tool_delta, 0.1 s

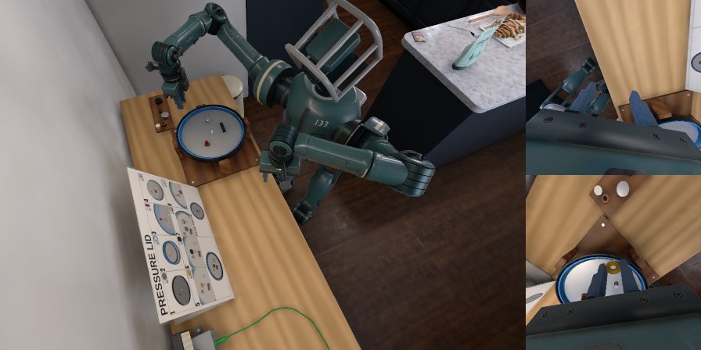R -289 723 694, -1 100 0, 14 0 99, 24. L 65 707 363, 0 100 0, -99 0 12, 60. Base. Camera 901, 2 88 47, 100 -3 0

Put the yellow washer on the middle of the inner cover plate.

R452475501501499500477 L500500500500500500500 B500500500
